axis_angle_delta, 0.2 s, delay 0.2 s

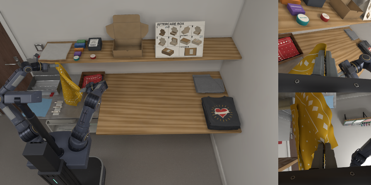R 435 -155 1140, 9 92 -38, -99 10 0, 2. L 514 6 1364, 54 -73 -42, -59 -69 42, 2. Base. Camera -742 -705 2449, 66 3 -75, 1 -100 -3

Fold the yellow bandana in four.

right position: 0.0 -0.1 0.0; rotation: -0.26 0.04 0.97 0.1; gripper: 0.0
left position: 0.0 0.0 0.0; rotation: 0.32 -0.74 -0.59 0.1; gripper: 0.0
base: 0.0 0.0 0.0
